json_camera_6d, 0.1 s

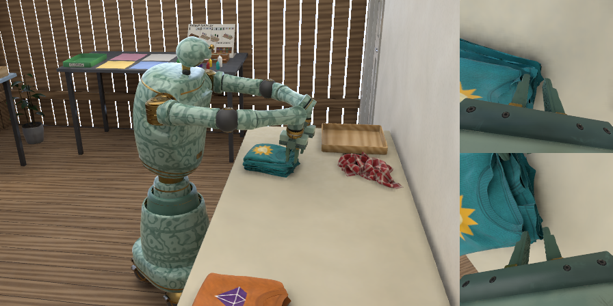R 260 26 2038, -2 84 55, 94 21 -28, 24. L 304 -13 2155, -11 93 34, 93 22 -29, 24. Base. Camera 919, -3 -92 -40
{"right": {"position": [0.260, 0.026, 2.038], "rotation": [0.351, -0.505, 0.789, 0.936, 0.209, -0.282], "gripper": 0.024}, "left": {"position": [0.304, -0.013, 2.155], "rotation": [0.345, -0.288, 0.893, 0.932, 0.215, -0.290], "gripper": 0.024}, "base": [0.000, 0.000, 0.000]}

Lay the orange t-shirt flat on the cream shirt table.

{"right": {"position": [0.271, 0.025, 2.034], "rotation": [0.346, -0.505, 0.791, 0.938, 0.179, -0.297], "gripper": 0.024}, "left": {"position": [0.316, -0.014, 2.150], "rotation": [0.348, -0.287, 0.893, 0.934, 0.184, -0.305], "gripper": 0.024}, "base": [0.000, 0.000, 0.000]}
